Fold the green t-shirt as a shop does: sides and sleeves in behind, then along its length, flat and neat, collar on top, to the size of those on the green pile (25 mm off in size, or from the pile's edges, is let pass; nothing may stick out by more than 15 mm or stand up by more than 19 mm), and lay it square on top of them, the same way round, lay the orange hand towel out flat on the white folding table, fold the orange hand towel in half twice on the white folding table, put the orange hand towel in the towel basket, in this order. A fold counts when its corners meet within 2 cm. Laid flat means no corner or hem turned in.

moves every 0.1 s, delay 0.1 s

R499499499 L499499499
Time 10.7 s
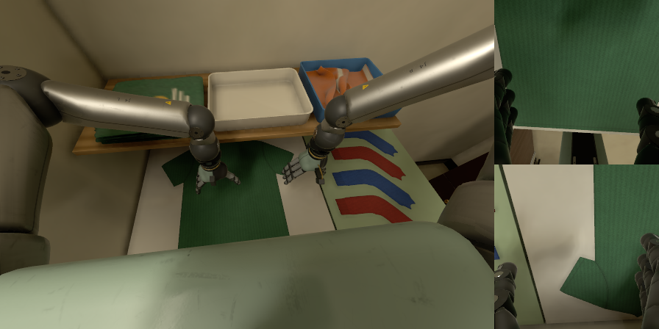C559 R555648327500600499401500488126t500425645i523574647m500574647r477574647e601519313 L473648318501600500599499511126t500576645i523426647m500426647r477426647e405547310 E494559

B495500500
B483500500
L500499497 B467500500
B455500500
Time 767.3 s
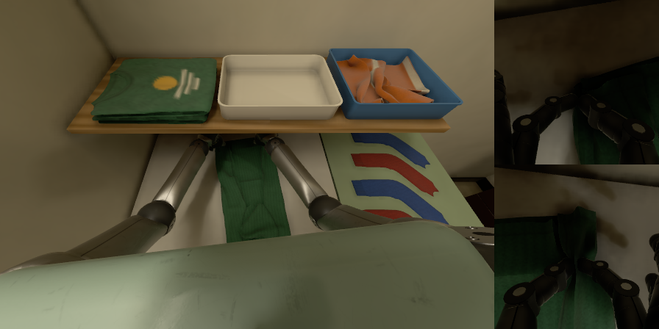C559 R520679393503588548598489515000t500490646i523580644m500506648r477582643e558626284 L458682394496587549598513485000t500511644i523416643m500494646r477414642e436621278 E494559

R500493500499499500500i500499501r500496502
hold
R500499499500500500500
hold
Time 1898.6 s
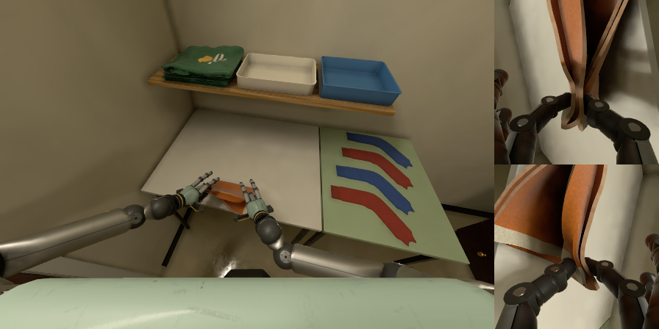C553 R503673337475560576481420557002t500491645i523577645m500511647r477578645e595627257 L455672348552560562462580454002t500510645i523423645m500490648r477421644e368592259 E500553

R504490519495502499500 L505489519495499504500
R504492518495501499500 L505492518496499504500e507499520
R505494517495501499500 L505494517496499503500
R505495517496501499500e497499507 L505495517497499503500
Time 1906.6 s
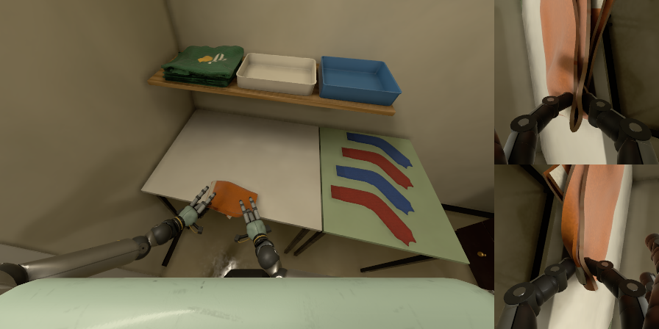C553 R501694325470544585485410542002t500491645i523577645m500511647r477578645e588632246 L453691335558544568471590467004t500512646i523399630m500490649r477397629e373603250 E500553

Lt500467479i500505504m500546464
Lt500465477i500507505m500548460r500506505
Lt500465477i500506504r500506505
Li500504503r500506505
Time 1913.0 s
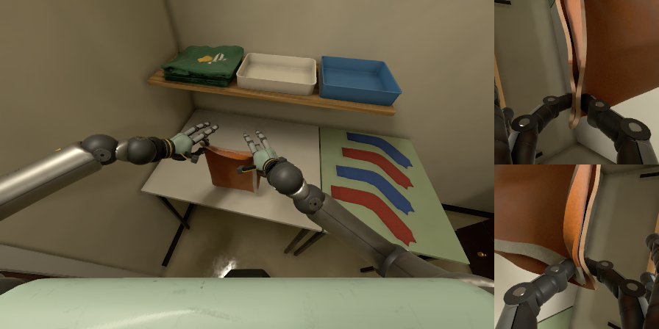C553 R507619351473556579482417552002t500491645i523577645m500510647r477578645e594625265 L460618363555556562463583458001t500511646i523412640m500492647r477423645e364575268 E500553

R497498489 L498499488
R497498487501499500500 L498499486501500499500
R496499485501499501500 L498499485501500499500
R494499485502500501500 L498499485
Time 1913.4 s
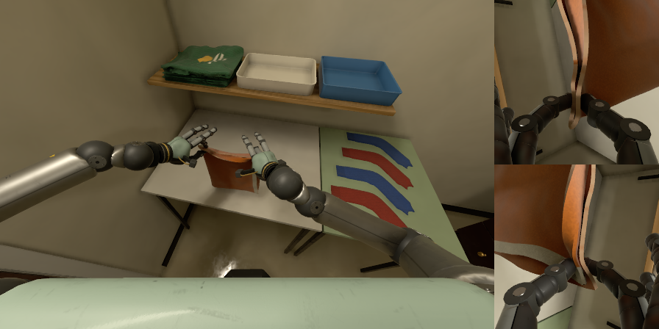C553 R506619347472554579482416551002t500491645i523577645m500510647r477578645e601617273 L459618359555555563465584458001t500511646i523412640m500492647r477423645e362573264 E500553

R497500486 L498499486502499500500
R499502485 L497500487
R497502483500500500500 L498500485501500499500
R496502482501500500500 L498500484
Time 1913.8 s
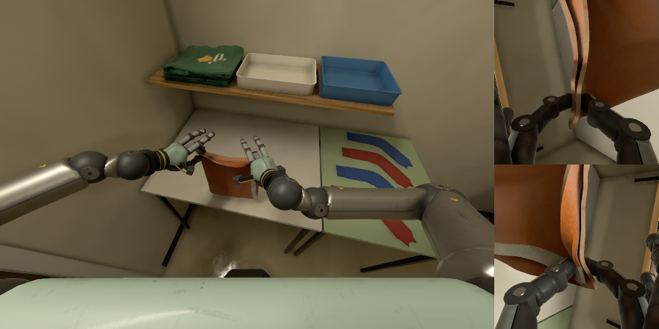C553 R505619342472553580483415550002t500491645i523577645m500510647r477578645e610593291 L458618353555553565465585460001t500511646i523412640m500492647r477423645e359571259 E500553

R495504481 L497503483501500499500
R498508486 L497506489
R501511493 L500508495
R503511501 L503509503500500501500
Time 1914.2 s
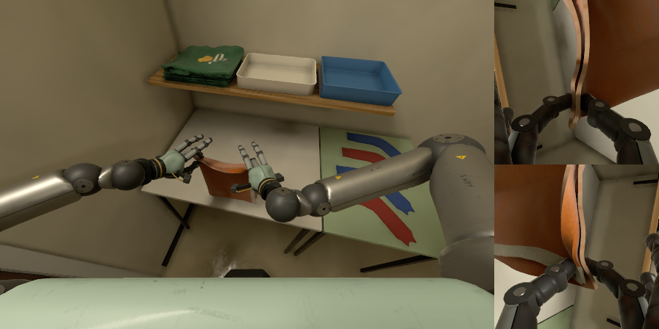C553 R503621337472552581483415549002t500491645i523577645m500510647r477578645e604568308 L457621348555552565466586461001t500511646i523412640m500492647r477423645e358568254 E500553

R504512508498500500500 L504510509499500501500
R504511511 L504509513498500501500
R506510513498500499500 L505508514498500502500
R504506515498499499500 L505506515498500502500e508509518
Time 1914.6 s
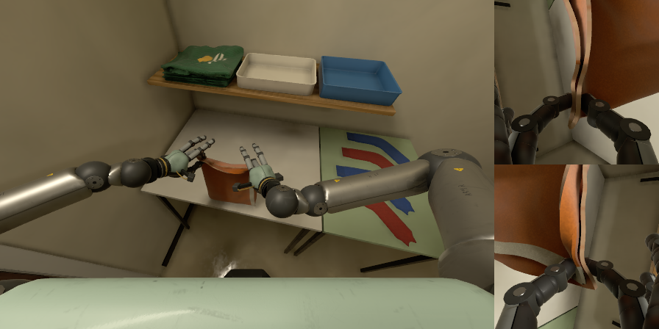C553 R504626342472554579482416551002t500491645i523577645m500510647r477578645e609583299 L458625353555554564465584459001t500511646i523412640m500492647r477423645e360574259 E500553

R507508516498500499500 L504506516498500502500
R507506516498500499500 L504506515
R505507516498500499500 L504508515498500502500
R505510514498500499500 L504509514498500502500
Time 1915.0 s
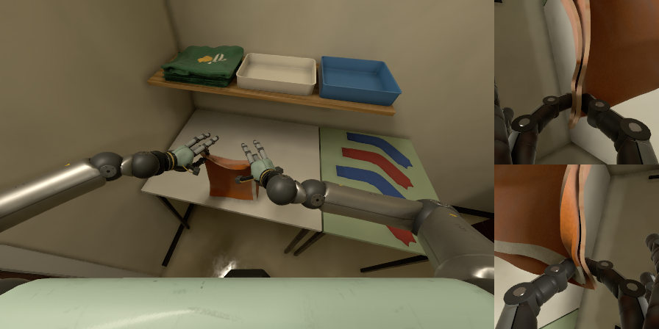C553 R506630349473558577481419555002t500491645i523577645m500510647r477578645e608605282 L459629360553557562463582456001t500511646i523412640m500492647r477423645e364577266 E500553

R504510514498500500500 L504511514498500502500
R504513513498500500500 L504513512498500502500
R504513512498500499500 L503513511498500502500
R504514511498500499500 L503513511498500502500
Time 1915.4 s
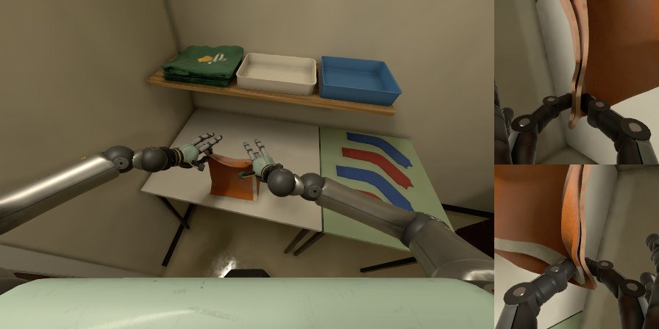C553 R507635355474560575480420557002t500491645i523577645m500510647r477578645e607608280 L461634366552560560461580454001t500511646i523412640m500492647r477423645e367581270 E500553

R503515510498500499500 L503514511498500502500
R503514510498501499500 L503515510498499502500m500547462
R503513510497501499500 L503514509498499502500
R503514509497501499500 L503513509498499502500
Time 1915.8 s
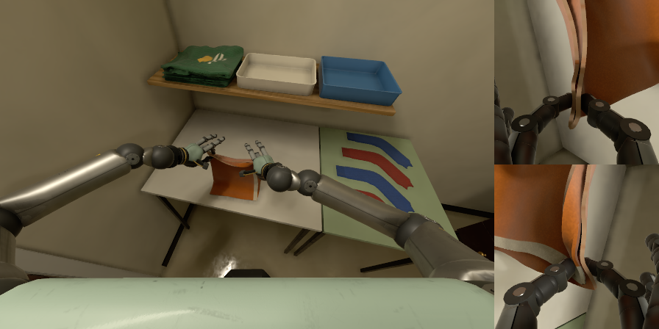C553 R509642360475564573479423560002t500491645i523577645m500510647r477578645e604611279 L462641371550564559459577451001t500511646i523412640m500492647r477423645e372585276 E500553

R503514509498501500500 L503513509498499502500
R503514508498500500500 L503513508499499502500
R503513508497500499500 L502513508499499502500
R502513507497501499500e493501505 L503513508498499502500
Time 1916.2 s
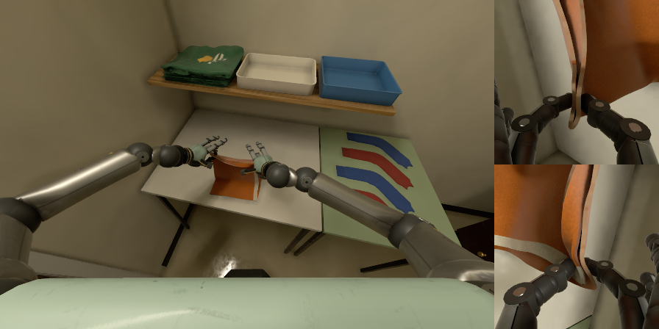C553 R510649365476567571479425563002t500491645i523577645m500510647r477578645e601612280 L463648376548566558458575449001t500511646i523412640m500492647r477423645e376588279 E500553

R502513507498501499500 L502512507498499502500
R502513507498501499500 L502513506498500502500
R502512506498501499500 L502513506498500502500
R502512506498501499500 L502512506498499501500e509502510
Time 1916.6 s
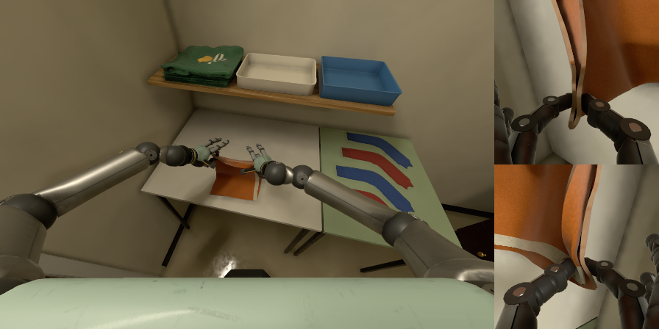C553 R510654368478569569479428566002t500491645i523577645m500510647r477578645e600612281 L463653379546569556456572447001t500511646i523412640m500492647r477423645e379590282 E500553

R502512506498501500500 L502511506499499501500
R502511505498500500500 L502511505499499502500
R502511505498500499500 L502510505498499502500
R502511505498501499500 L502510505498499502500
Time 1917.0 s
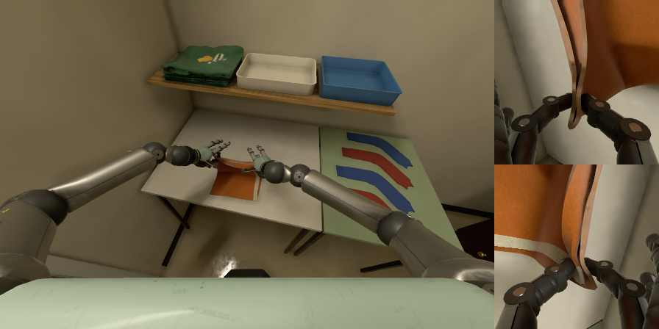C553 R511660371480572567479430568001t500491645i523577645m500510647r477578645e597613282 L464659382544572555455570444001t500511646i523412640m500492647r477423645e384592286 E500553

R501510505498501499500 L502511505498499502500
R502511504498501499500 L502512504
R502511504498501500500 L501510504499499501500
R501508503498501500500 L501507502499499501500
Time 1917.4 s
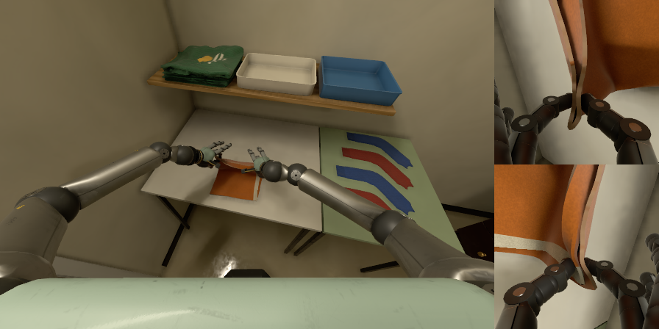C553 R512666373481574565480432571002t500491645i523577645m500510646r477578645e594614283 L465664384542574553455568442001t500511646i523412640m500492647r477423645e387594289 E500553

L501502500
L500500499
hold
hold
hold
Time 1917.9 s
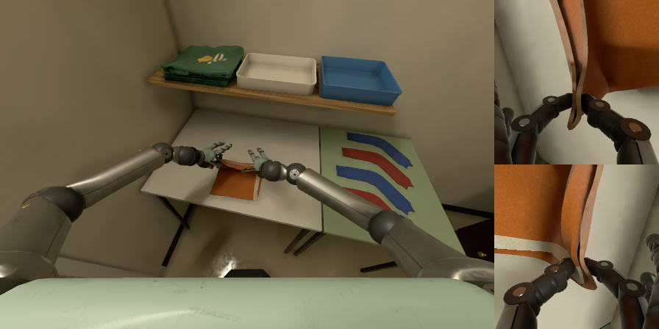C553 R512666374482574564480433572002t500491645i523577645m500510646r477578645e593614283 L465665385541574553455567442001t500511646i523412640m500492647r477423645e388594289 E500553

hold
R501499500
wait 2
R501499499
R501500498 L500499498
R500501495501500500500 L499501494
R499503492 L498502490
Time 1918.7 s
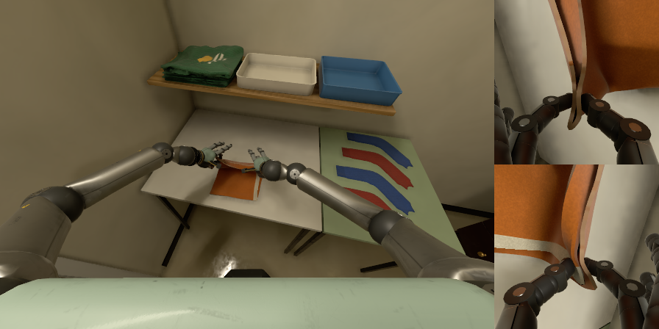C553 R512666374482574565480433571002t500491645i523577645m500510646r477578645e594614283 L465665384541574553455567442001t500511646i523412640m500492647r477423645e387594288 E500553

R499504490 L497503488501501499500
R499504489501499500500 L497503488
R499505490 L498505487
R499506490501500501500 L498506487501501500500
